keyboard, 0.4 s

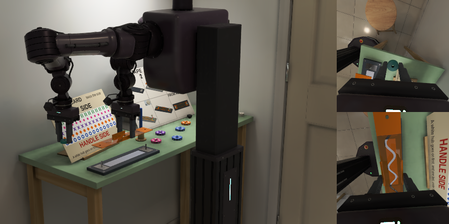R -162 620 1926, 0 100 0, -78 0 63, 56. L -375 601 1795, 0 100 0, -89 0 45, 31. Base. Camera 732, 0 27 96, 100 0 0

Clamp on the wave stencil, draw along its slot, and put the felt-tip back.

R> d4 f31 w3 x6 L> x6
